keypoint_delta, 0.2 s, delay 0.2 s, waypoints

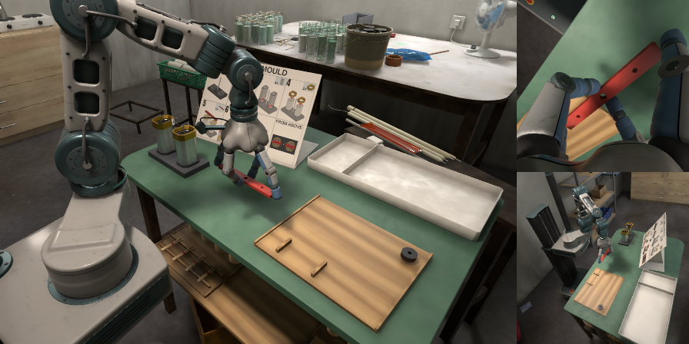R -29 477 693, 1 100 0, 69 0 72, 18, tips 0 -18 157, 102 0 154, 0 19 158, -102 0 153. Base. Camera 602, 0 55 83, 100 0 0

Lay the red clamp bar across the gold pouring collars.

R433474580508500511489500491t500505498i500500500m500492497r500500500 B500500500
